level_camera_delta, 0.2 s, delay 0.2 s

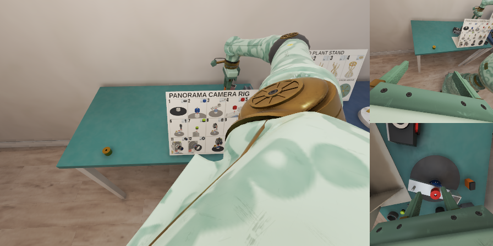R 230 487 657, 4 100 -3, -2 3 100, 47. L -542 209 -70, 23 65 72, 94 2 -33, 110. Base. Head -54 50. Camera 634, 0 77 64, 100 0 0

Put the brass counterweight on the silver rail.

R417463481487428487510 L499500500 B500500500
